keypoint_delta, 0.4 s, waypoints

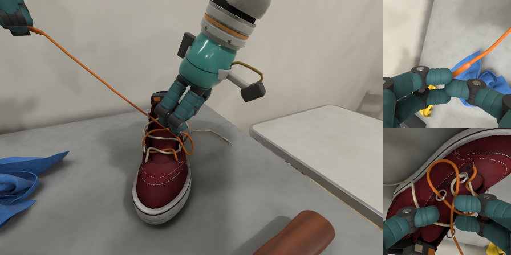R -21 142 262, -39 90 18, -48 -3 -88, 14, tips 0 -17 130, 12 15 131, -12 15 131. L -248 -1 282, -29 87 39, 59 49 -65, 0, tips 0 6 129, 12 -3 130, -12 -3 130. Base. Head -12 30. Camera 1059, 0 50 86, 100 0 0

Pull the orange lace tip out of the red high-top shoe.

R501497500502501503498501495t500497500i500504500m500504500 L501500500499500500499500500t500498499i500503499m500501499 B500500500
